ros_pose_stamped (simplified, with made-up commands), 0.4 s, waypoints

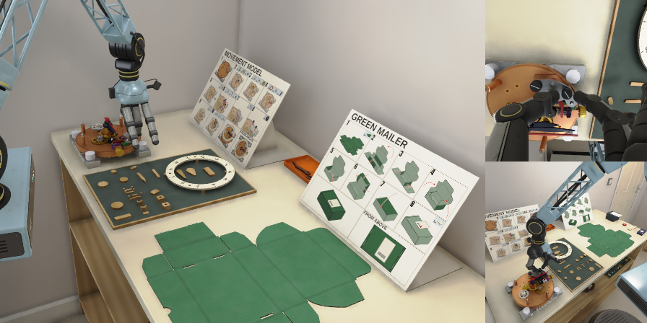R 457 512 87, 1 1 -100, 20 -98 -1, 23, tips 0 -23 175, 30 121 160, 0 23 178, -30 116 164. Base. Camera 290 -1028 804, 29 83 -47, 95 -31 5
pose: {position: {x: 0.4568, y: 0.5125, z: 0.0866}, orientation: {x: -0.995, y: -0.101, z: -0.005, w: 0.004}}
gripper: {position: 0.0226}
thumb: {thumb_x: 0.0000, thumb_y: -0.0233, thumb_z: 0.1755}
index: {index_x: 0.0303, index_y: 0.1208, index_z: 0.1602}
middle: {middle_x: 0.0000, middle_y: 0.0226, middle_z: 0.1782}
ring: {ring_x: -0.0303, ring_y: 0.1161, ring_z: 0.1644}
base: {forward: 0.0000, left: 0.0000, turn_left: 0.000}

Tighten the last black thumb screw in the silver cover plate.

pose: {position: {x: 0.4564, y: 0.5108, z: 0.0864}, orientation: {x: -0.870, y: -0.492, z: -0.003, w: 0.000}}
gripper: {position: 0.0231}
thumb: {thumb_x: 0.0000, thumb_y: -0.0248, thumb_z: 0.1755}
index: {index_x: 0.0303, index_y: 0.1263, index_z: 0.1560}
middle: {middle_x: 0.0000, middle_y: 0.0221, middle_z: 0.1782}
ring: {ring_x: -0.0303, ring_y: 0.1245, ring_z: 0.1568}
base: {forward: 0.0001, left: 0.0002, turn_left: 0.000}
